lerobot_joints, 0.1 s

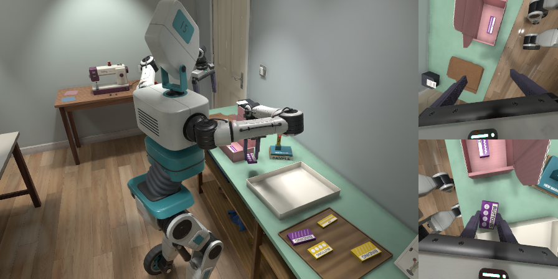R joints 97 36 -105 112 -89 78 18, 402 -130 96, 0 -1 -100, 85 -53 0, 45. L joints 115 58 -91 108 101 -101 -30, 443 281 299, 15 3 -99, -97 -16 -16, 128. Torso joints 323. Base. Camera -516 -987 896, 53 69 -49, 79 -62 -2
{"right_j1.pos": 96.7, "right_j2.pos": 35.9, "right_j3.pos": -105.4, "right_j4.pos": 112.4, "right_j5.pos": -89.3, "right_j6.pos": 77.9, "right_j7.pos": 17.7, "right_grip.pos": 35, "left_j1.pos": 115.1, "left_j2.pos": 57.9, "left_j3.pos": -90.9, "left_j4.pos": 108.3, "left_j5.pos": 101.5, "left_j6.pos": -100.6, "left_j7.pos": -29.6, "left_grip.pos": 100, "t1.pos": 323.2, "forward.pos": 0.0, "left.pos": 0.0, "turn_left.pos": 0.0}

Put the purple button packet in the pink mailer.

{"right_j1.pos": 95.3, "right_j2.pos": 26.3, "right_j3.pos": -103.4, "right_j4.pos": 104.9, "right_j5.pos": -88.3, "right_j6.pos": 78.1, "right_j7.pos": 13.9, "right_grip.pos": 32, "left_j1.pos": 115.1, "left_j2.pos": 58.0, "left_j3.pos": -90.9, "left_j4.pos": 108.3, "left_j5.pos": 101.5, "left_j6.pos": -100.6, "left_j7.pos": -29.6, "left_grip.pos": 100, "t1.pos": 323.2, "forward.pos": -0.1, "left.pos": 0.0, "turn_left.pos": 0.0}
